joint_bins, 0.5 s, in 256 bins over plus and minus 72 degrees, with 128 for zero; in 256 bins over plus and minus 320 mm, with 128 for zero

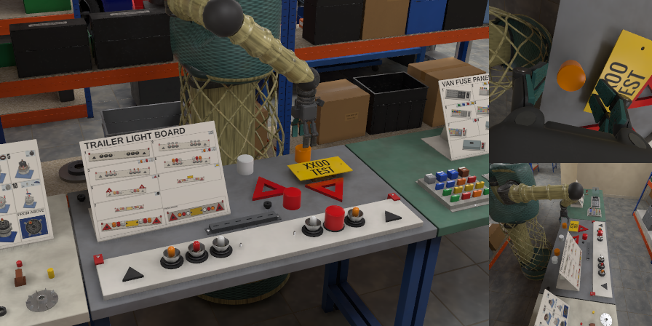R joints 100 6 52 123 -103 -54 28, 443 110 89, 0 0 -100, 100 -1 0, 84. Torso joints 813. Base. Camera 2150 -791 1058, -81 32 -49, 36 93 1

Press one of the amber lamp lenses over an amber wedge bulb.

122 126 123 123 121 130 130 190 128 128 128 128
